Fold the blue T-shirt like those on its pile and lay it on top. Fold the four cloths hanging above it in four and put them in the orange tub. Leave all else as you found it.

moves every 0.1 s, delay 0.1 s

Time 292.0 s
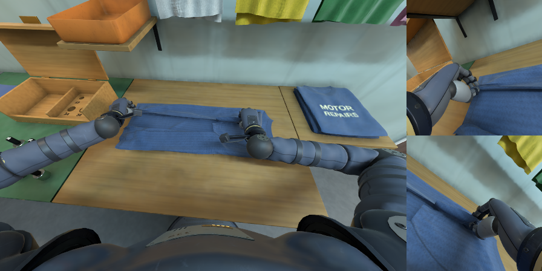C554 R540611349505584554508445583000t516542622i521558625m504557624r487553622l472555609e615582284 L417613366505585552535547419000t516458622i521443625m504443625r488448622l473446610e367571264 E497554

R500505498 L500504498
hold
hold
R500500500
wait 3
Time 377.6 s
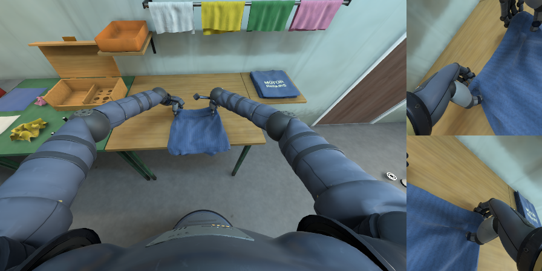C554 R512646403500600500506500600044t515517624i521577626m504577626r488577622l472579609e559579316 L460646401499600500465500406040t515480625i521426626m504426626r487425622l472423609e418571310 E497554

R500479499t500498500i500502500r500502500 L500479499r500497500l500497500e492486501
R500482499 L500481499t500503500i500497500m500497500l500497500
R501484500t501498500l500501500 L500483499r500498500
R500487500 L500488500
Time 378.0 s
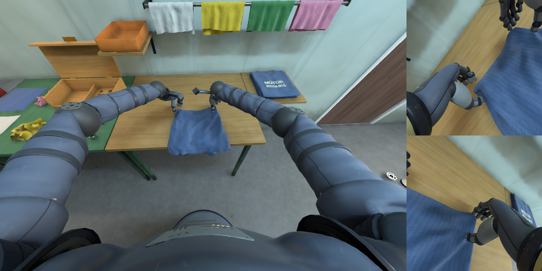C554 R513637403500600500506500600049t514515624i522579626m504579626r488579622l472581609e563575317 L460637400499600500466500406047t515484625i521422626m504422626r487421622l472419609e414564311 E497555

R499491499 L500491500l500499500
hold
hold
hold
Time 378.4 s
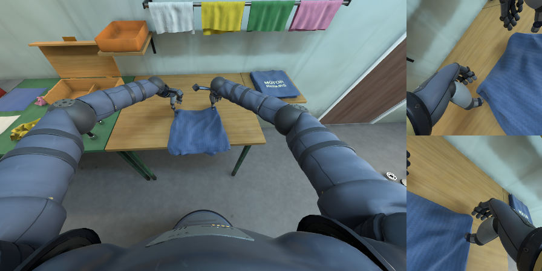C554 R513634403500600500506500600050t515514624i522579626m504579626r488580622l472582609e564574317 L460634400500600500466500406049t515485625i521421626m504421626r487421622l472418609e414563311 E497554

R500499500
R501498496501499500500m500501500r500501500 L500498496t500501500i500499500m500499500r500499500
R502494488502498500500 L499494488502498499500
R504491478504498500500t500498500i499502500m501502500r500502500l500502500e529498495 L498490478504497499500t500502500i500498500m500498500r500498500l500498500
R505487468506496499500 L499487467506496498500
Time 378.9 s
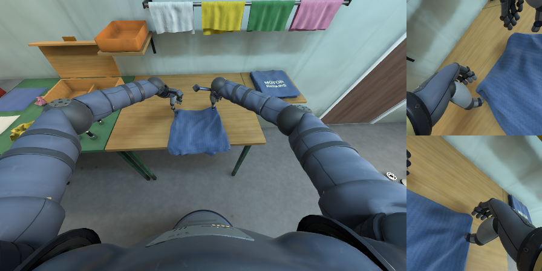C554 R513633401500600501504499600050t515514624i522579626m503579626r488580622l472582609e568574316 L460633398500600501467501406050t515486625i521421626m504420626r487420622l472418609e411562309 E497554

R506486460507495500500t500497500i500503500m500503500r500503500l500503500 L499486460507495497500t500503500i500497500m500497500r500497500l500497500
R507488457508496500500r500502500 L499487457508494497500
R506491457509497500500t500497500i500503500m500503500r500503500l500502500 L500490457509494497500t501503500i500497500m500497500r500497500l500498500e467504476
R505494457510497500500e530504484 L500493457510495497500e472509476
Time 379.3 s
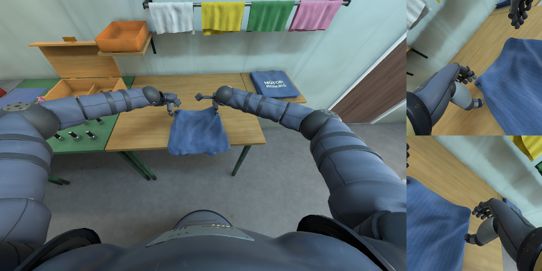C554 R516626384500599515498485599056t515511624i521582626m504582626r488583622l472585609e588575310 L459627381503599514475514404056t514488625i521418626m504417626r487417622l472415609e391560299 E497554

R505498457510498500500t500497500i500503500m500503500r500502500l501502500e527506483 L501497457510495498500t500503500i500497500m500498500r500497500l500498500e476515476
R505501456511499500500e522511482 L502500456511495498500t500502500e481520476
R504505456513499500500t500498500i500502500m500502500r500502500l500502500e518515481 L503504456513495498500t500503500i500498500m500498500r500498500l501498500e485524478
R504507457514500501500e514517481 L503507456514495498500e488525478
